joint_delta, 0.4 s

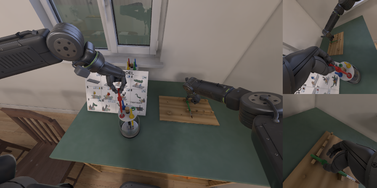R joints 87 25 -115 57 71 -71 136, 670 -268 861, 26 19 -95, 3 -98 -19, 25, tips 12 20 104, 20 58 105, 5 58 105, -9 34 56, -18 33 49. L joints 120 62 -95 125 108 -64 14, 407 137 1140, -7 0 -100, -62 79 4, 1, tips 13 -31 104, 20 -44 105, 5 -45 105, -8 -34 51, -18 -34 46. Torso joints 722. Base. Camera 136 12 1396, 71 10 -69, 14 -99 0

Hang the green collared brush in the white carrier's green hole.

R467476504454492523491491t500504500i500495500m500495500r500500500l500500500 L459517478535443538511499t500496499i500502500m500503498r500500500l500500500 B500500500
